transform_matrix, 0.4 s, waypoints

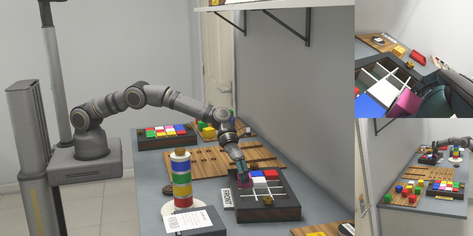R 560 -425 976, 18 -25 -95, -18 -96 21, 37, tips 13 13 104, 17 62 105, 4 62 105. Base. Camera 221 -1433 1493, 13 95 -28, 99 -16 -7
matrix: 0.966 -0.181 0.183 0.560 -0.134 -0.960 -0.246 -0.425 0.220 0.214 -0.952 0.976; gripper: 0.037; thumb: 0.013 0.013 0.104; index: 0.017 0.062 0.105; middle: 0.004 0.062 0.105
base: 0.000 0.000 0.000

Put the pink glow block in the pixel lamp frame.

matrix: 0.966 -0.181 0.183 0.560 -0.133 -0.960 -0.247 -0.424 0.220 0.214 -0.952 0.968; gripper: 0.023; thumb: 0.013 0.017 0.104; index: 0.017 0.059 0.105; middle: 0.004 0.061 0.105
